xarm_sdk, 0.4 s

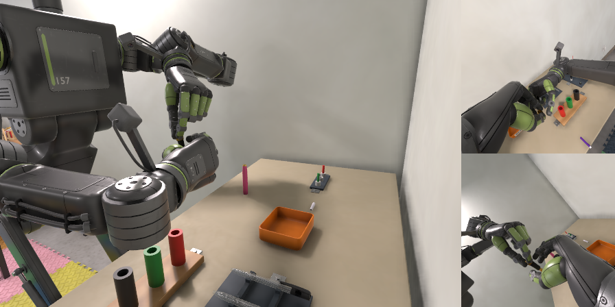R 470 -60 969, -80 60 -7, 59 79 16, 22, tips 15 29 124, 24 66 125, 6 65 126, -10 40 66, -22 39 60. L 458 -54 995, 0 -30 -95, -92 38 -12, 0, tips 15 -37 124, 16 -56 125, 6 -45 63, -11 -43 56, -22 -42 51. Base. Camera 786 -435 1087, -47 84 -27, 88 48 -4
right.set_servo_cartesian([469.7, -59.9, 969.2, 114.4, -79.7, -151.1])
right.set_gripper_position(194)
right.move_thumb(15.1, 28.6, 124.4)
right.move_index(23.5, 65.6, 125.1)
right.move_middle(5.9, 65.5, 125.7)
right.move_ring(-9.8, 40.2, 66.3)
right.move_little(-21.6, 39.3, 59.7)
left.set_servo_cartesian([457.9, -53.7, 995.3, -172.9, -16.2, -114.3])
left.set_gripper_position(0)
left.move_thumb(15.2, -36.9, 124.1)
left.move_index(16.5, -55.6, 125.5)
left.move_middle(6.2, -44.8, 62.9)
left.move_ring(-10.5, -42.7, 55.7)
left.move_little(-22.0, -41.6, 51.0)
base.move(0.0, 0.0, 0.0)

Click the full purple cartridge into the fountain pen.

right.set_servo_cartesian([467.7, -57.3, 968.5, 114.3, -79.8, -151.0])
right.set_gripper_position(196)
right.move_thumb(15.2, 28.2, 124.5)
right.move_middle(5.8, 65.7, 125.8)
right.move_ring(-9.8, 40.2, 66.4)
right.move_little(-21.4, 39.3, 59.8)
left.set_servo_cartesian([457.9, -53.7, 995.2, -172.9, -16.2, -114.3])
left.move_thumb(17.5, -49.8, 120.0)
left.move_index(18.6, -42.4, 120.4)
left.move_ring(-10.8, -43.0, 55.2)
left.move_little(-21.2, -40.7, 51.8)
base.move(0.0, 0.1, 0.0)
